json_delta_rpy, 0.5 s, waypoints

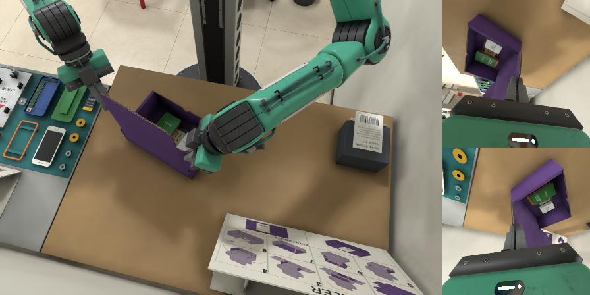R 490 -96 185, 35 37 -86, -73 69 0, 2. L 562 149 188, 7 -50 -87, 99 13 0, 2. Base. Camera 790 302 876, -36 -12 -93, -28 96 -2

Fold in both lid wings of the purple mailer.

{"right": {"position": {"x": -13.0, "y": 17.8, "z": -1.8}, "rotation": {"roll": 1.0, "pitch": -2.8, "yaw": -34.8}, "grip": 0.01}, "left": {"position": {"x": -20.0, "y": -4.1, "z": -2.7}, "rotation": {"roll": -2.7, "pitch": -2.0, "yaw": 35.3}, "grip": 0.00}}
